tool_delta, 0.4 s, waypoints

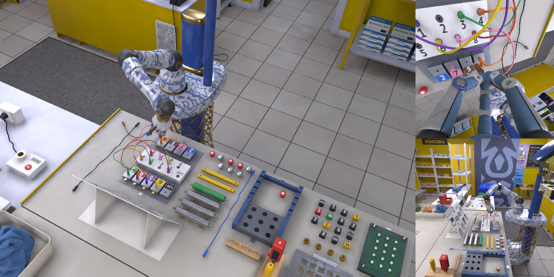R -172 1362 1337, -18 92 36, -35 -40 85, 0, tips 0 -5 147, 6 4 148, -7 4 148. Base. Camera 2382, 3 72 69, 100 -4 0

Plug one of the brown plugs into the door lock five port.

R472469558476512485506t500513492i482490488m517490489 B500500500
